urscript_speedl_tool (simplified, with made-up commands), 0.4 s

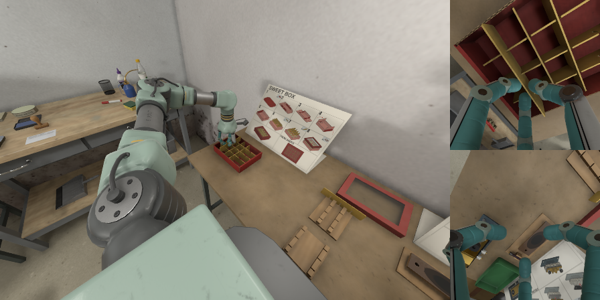R 467 371 26, 0 100 0, 67 0 75, 53, tips 0 -35 136, 30 18 136, -30 17 136. L 13 515 601, 2 100 3, 63 1 -78, 13, tips 0 14 146, 12 -7 147, -12 -7 147. Base. Head 52 43. Camera 1411, 0 69 73, 100 0 0

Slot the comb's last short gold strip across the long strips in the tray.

right: speedl(in_tool([0.000, 0.000, 0.000, 0.00, 0.00, 0.00]), a=5)
right: rq_move(159)
right: set_thumb([0.000, 0.000, 0.000])
right: set_index([0.000, 0.000, 0.000])
right: set_middle([0.000, 0.000, 0.000])
left: speedl(in_tool([0.001, -0.001, -0.030, 0.00, 0.00, 0.00]), a=5)
left: rq_move(233)
left: set_thumb([0.000, 0.000, 0.000])
left: set_index([-0.004, 0.000, 0.000])
left: set_middle([0.002, -0.001, 0.000])
set_base([0.000, 0.000, 0.000])
set_head([0.00, 0.00])
